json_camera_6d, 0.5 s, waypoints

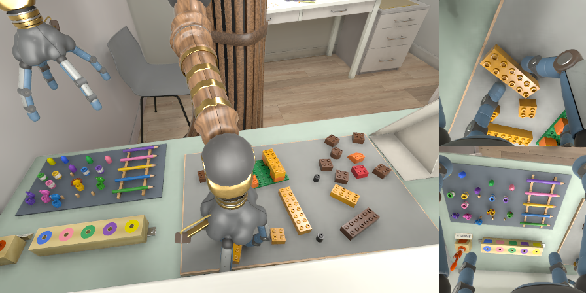R -409 -147 656, 9 70 71, 82 35 -45, 195, tips 0 -110 179, 109 0 179, 0 109 179, -109 0 179. L 37 218 560, 9 70 71, -97 -10 22, 41, tips 0 30 179, 144 0 160, 0 -30 179, -146 0 157. Base. Camera 595, -9 -70 -71
{"right": {"position": [-0.409, -0.147, 0.656], "rotation": [0.561, -0.622, 0.546, 0.824, 0.350, -0.446], "gripper": 0.195, "thumb": [0.000, -0.110, 0.179], "index": [0.109, 0.000, 0.179], "middle": [0.000, 0.109, 0.179], "ring": [-0.109, 0.000, 0.179]}, "left": {"position": [0.037, 0.218, 0.560], "rotation": [-0.219, 0.706, -0.673, -0.972, -0.096, 0.216], "gripper": 0.041, "thumb": [0.000, 0.030, 0.179], "index": [0.144, 0.000, 0.160], "middle": [0.000, -0.030, 0.179], "ring": [-0.146, 0.000, 0.157]}, "base": [0.000, 0.000, 0.000]}

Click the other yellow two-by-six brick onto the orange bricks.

{"right": {"position": [-0.409, -0.148, 0.656], "rotation": [0.561, -0.622, 0.546, 0.824, 0.350, -0.447], "gripper": 0.195, "thumb": [0.000, -0.110, 0.179], "index": [0.109, 0.000, 0.179], "middle": [0.000, 0.109, 0.179], "ring": [-0.109, 0.000, 0.179]}, "left": {"position": [0.037, 0.219, 0.561], "rotation": [-0.216, 0.705, -0.675, -0.972, -0.093, 0.214], "gripper": 0.014, "thumb": [0.000, 0.021, 0.179], "index": [0.147, 0.000, 0.157], "middle": [0.000, -0.020, 0.179], "ring": [-0.146, 0.000, 0.157]}, "base": [0.000, 0.000, 0.000]}
